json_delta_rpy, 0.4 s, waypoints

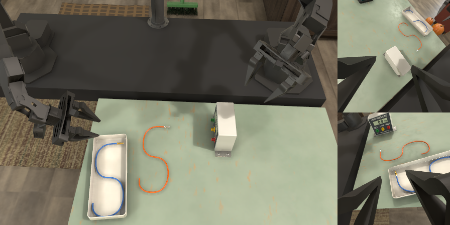R 391 -132 927, -10 75 -65, 99 11 -3, 46. L 326 303 1039, 36 -47 -81, -75 -66 6, 66. Camera 835 97 1626, -59 -3 -81, -5 100 0

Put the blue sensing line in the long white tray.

{"right": {"position": {"x": -0.9, "y": -2.4, "z": 3.0}, "rotation": {"roll": 0.1, "pitch": -0.5, "yaw": -0.1}}, "left": {"position": {"x": 0.0, "y": -0.1, "z": 0.0}}}
